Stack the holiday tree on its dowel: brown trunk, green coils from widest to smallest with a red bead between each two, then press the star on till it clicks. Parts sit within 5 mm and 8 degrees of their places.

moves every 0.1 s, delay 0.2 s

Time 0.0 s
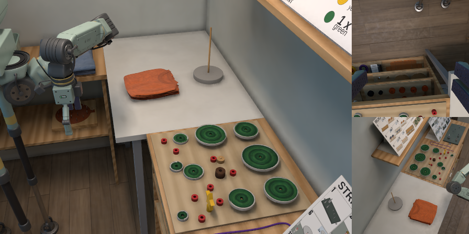C537 R420674480500600500490500599120e435636566

hold
B504501500
B513503500
B527506500
B541509500
B551512500
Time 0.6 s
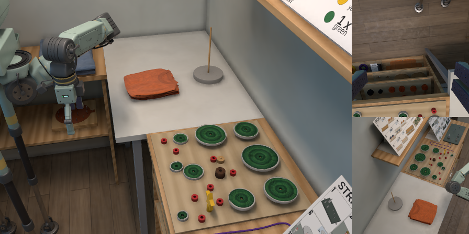C537 R423674481500600500490500599120e436636566

B558514500
B563515499
B563514499
B559513500
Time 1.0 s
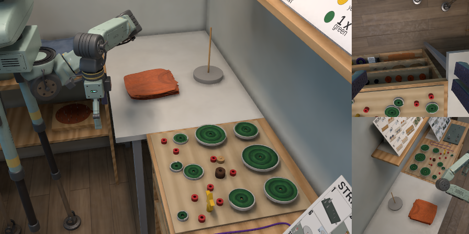C537 R444674488500600500490500599120e456636573

B552512500
B544511500
B533508500
B520504500
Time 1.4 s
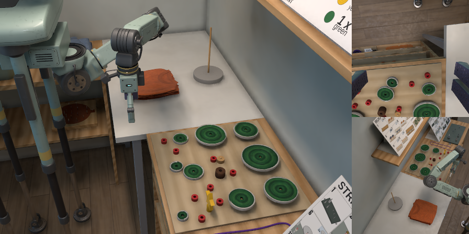C537 R468674496500600500490500600120e480636581

hold
hold
hold
hold
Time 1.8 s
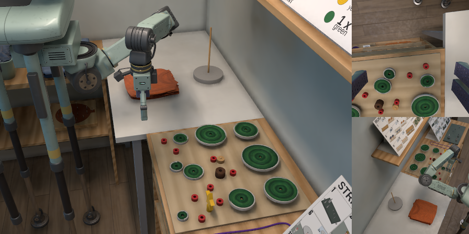C537 R475674498500600500490500600120e489636584

hold
hold
R506503498500500499500
R513507495500499498460
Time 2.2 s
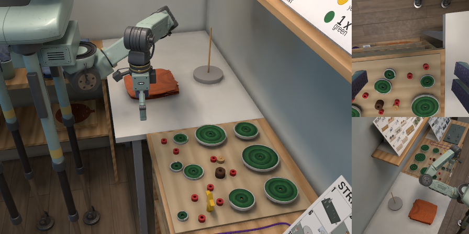C537 R474674498500600500490500599120e489636584

R521511491501498497460
R527514488501498495460
R535518485501497493460
R542521482502496490460
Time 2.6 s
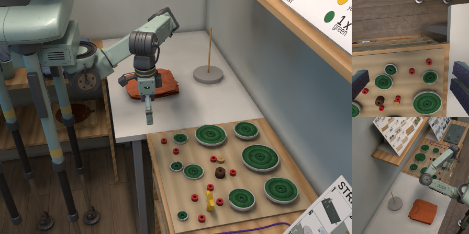C537 R480678495503600501488499599114e490636582

R546522481502495488460
R547522481502495487460
R546522481502495487464
R546523481502495487500
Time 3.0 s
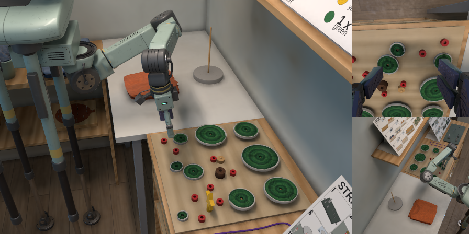C537 R498686488516599505482498598079e493637576

R546523481502495487500
R546523481502495487500e511514475
R544523482501496488500e514525475
R543525482501497490500
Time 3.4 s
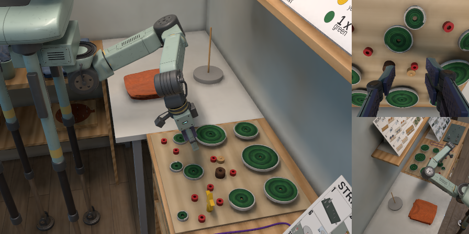C537 R517696480532594510475498597048e496637565

R538524484501497493500
R530520487500498495500
R520516491
R513512495
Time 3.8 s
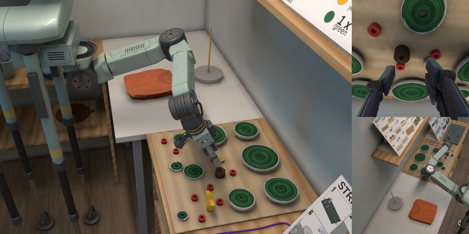C537 R533706473542590514470499595048e500645555

R507506497
hold
hold
hold
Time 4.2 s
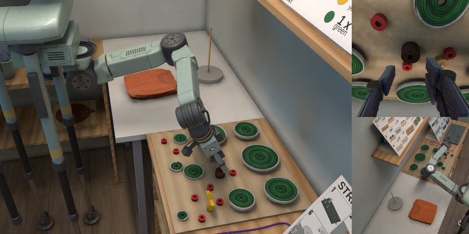C537 R538710471543589514470500595048e501649552

hold
R499510500
R498519500
R499520500
R500515500
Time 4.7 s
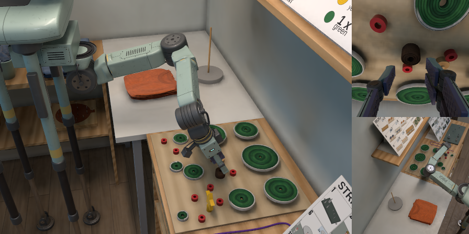C537 R538713471543589513470500595048e501649552

R500509500
R500507500
hold
hold
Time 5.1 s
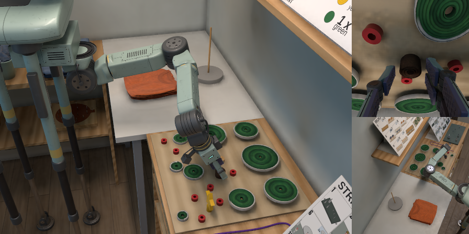C537 R538718471543589513470500595048e502652552

hold
R500500500501500500474
hold
R500500500
hold
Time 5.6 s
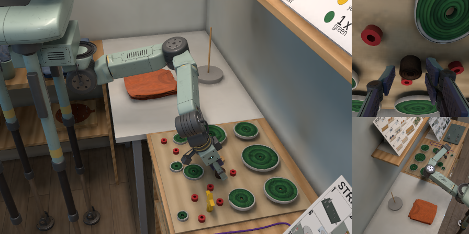C537 R538719471543589514470500595047e502653552

hold
hold
hold
hold
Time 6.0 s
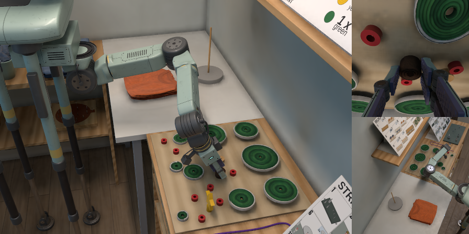C537 R538719471543589514470500595033e502652551

hold
hold
R500493500
R500486501
R500479508
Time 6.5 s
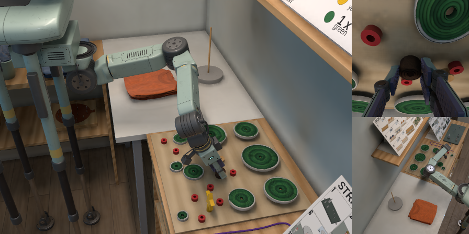C537 R538719471543589514470500595033e502652551

R500476518
R499472531
R499470543
R499471549e486486548
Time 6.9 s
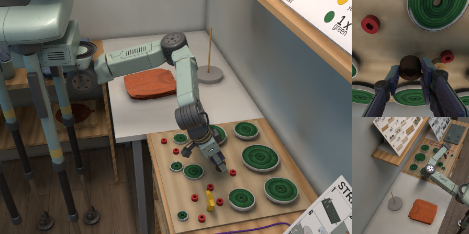C537 R538711474544589514470500595033e501648555

R499474550500500501500e484490548
R500476551
R500476552
R499477552501501500500
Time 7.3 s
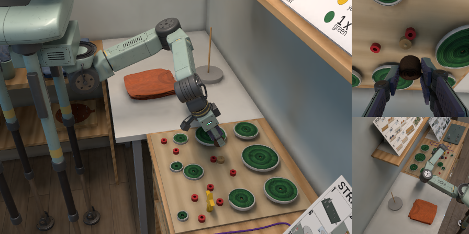C537 R537699493544589513470500596033e496642574

R499478553
R500479553
R500480553
R500480553e469503539
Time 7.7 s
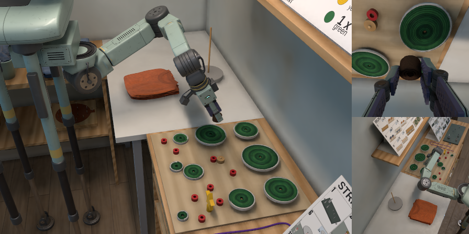C537 R537690515544589513472500596033e485638594

R500481552
R500481552
R500481553500501500500
R499481554
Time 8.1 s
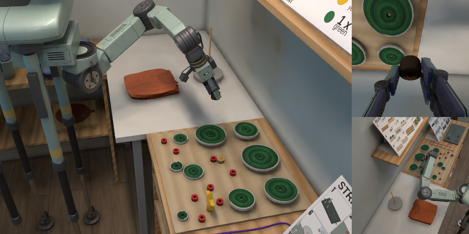C537 R537681537544589513472500596033e472639610

R499482555
R500482553
R501482553501500500500
R501483553
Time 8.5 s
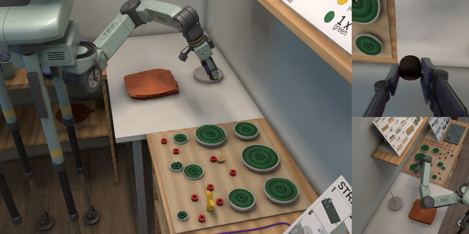C537 R537674556544589512473501596033e457641622

R500483554e477508513
R500483553
R501483554
R501483555
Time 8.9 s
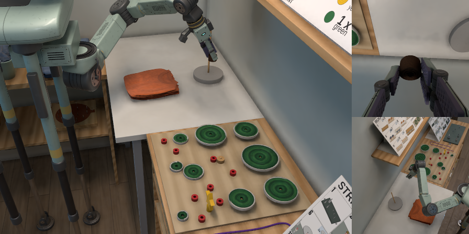C537 R537667579544589512473500596033e446644629

R501484554501500500500
R502485554
R502486553
R502487551
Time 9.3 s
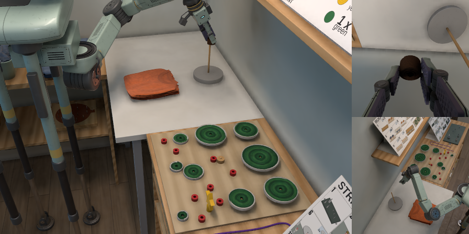C537 R537660602544589512473500596033e439646632

R502489547
R503491540
R503494532
R503497521
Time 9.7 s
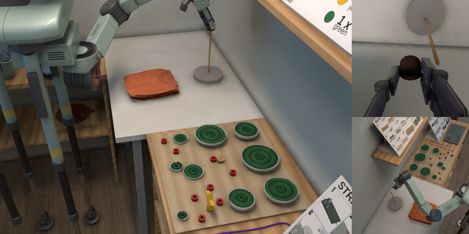C537 R538653626543589512474500596033e436646633

R503499514
R502500507
hold
hold
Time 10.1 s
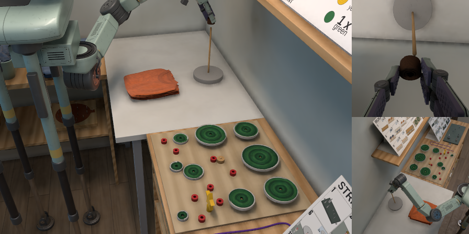C537 R539652636544589512474500596033e436645632

R500500500
hold
R500502501
R500506503
R500509503
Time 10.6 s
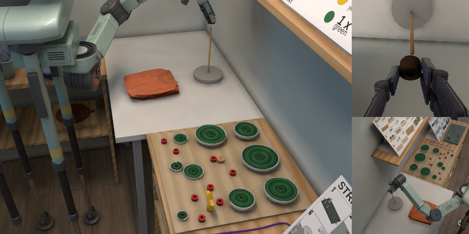C537 R540652637544589513473500596033e436645632

R500509502
R500509500
R500510500
R500513500
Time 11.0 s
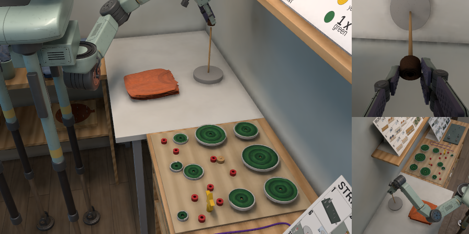C537 R540655638544589513473499596033e436647633

R500516500
R500522500
R500529500e495521506
R500538500499501500500
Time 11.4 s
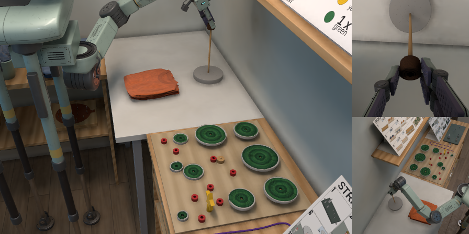C537 R540660638544589513473500596033e434650634

R500547500
R500552501
R500554500
R500553500
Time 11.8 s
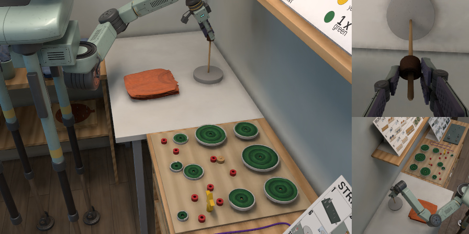C537 R540675638544589512474500597033e432660637

R499552500
R499549500
R500543500
R500533500e496519500
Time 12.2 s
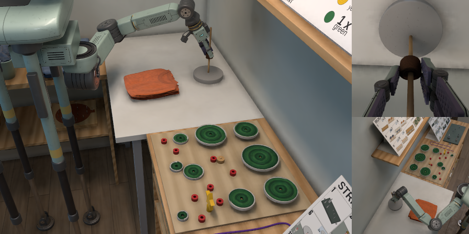C537 R540698638544589512474500597033e428672639

R500524500e499517499
R500515500e500511499
R500508500
R499505500501500500513
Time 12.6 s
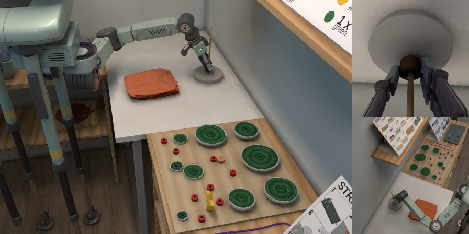C537 R540712638544589511474500597033e426681639

hold
R500499500500500500500
hold
hold
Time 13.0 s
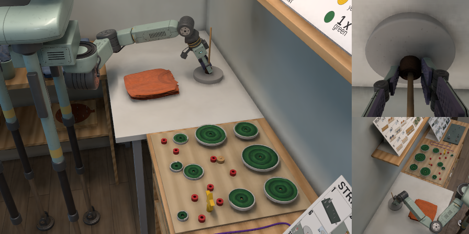C537 R540715638544589512474500597037e425682639

hold
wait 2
R494497498
R487494496
R479489495
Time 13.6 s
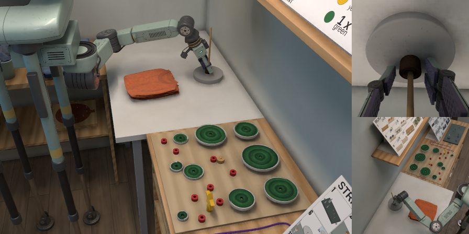C537 R540715638544589512474500597046e425682639

R476487491500500500540
R480487481500500500540
R489489469500500501540
R498491456499499502540
